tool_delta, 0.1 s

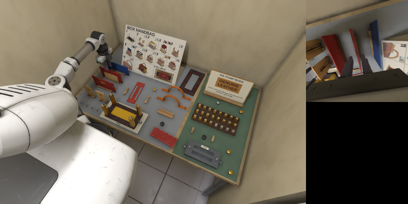R -327 876 848, 0 100 0, 45 0 89, 24. Base. Camera 1007, -4 84 54, 100 4 0

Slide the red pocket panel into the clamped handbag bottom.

R500500520 B500500500
